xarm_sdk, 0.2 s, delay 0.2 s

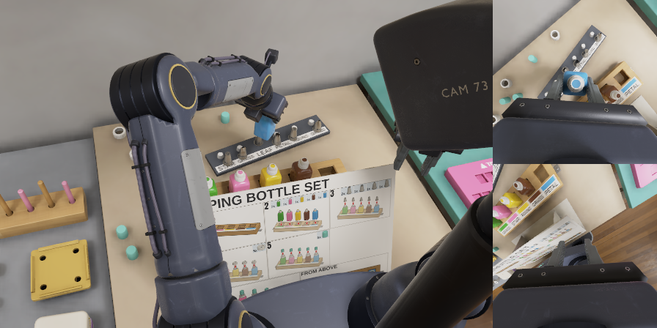R 271 -230 322, 0 0 -100, -49 -87 0, 38. L 588 -66 180, 35 -35 -87, -72 -70 0, 42. Base. Camera -133 235 951, 59 -21 -78, -28 -96 5
right.set_servo_cartesian([271.0, -230.1, 322.4, -179.9, 0.1, -29.4])
right.set_gripper_position(293)
left.set_servo_cartesian([587.5, -66.2, 180.4, -179.7, -29.8, -45.9])
left.set_gripper_position(323)
base.move(0.0, 0.0, 0.0)

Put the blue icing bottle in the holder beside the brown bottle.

right.set_servo_cartesian([270.9, -230.1, 322.4, -180.0, 0.1, -29.4])
left.set_servo_cartesian([528.8, -152.1, 199.5, -180.3, -29.8, -70.5])
left.set_gripper_position(245)
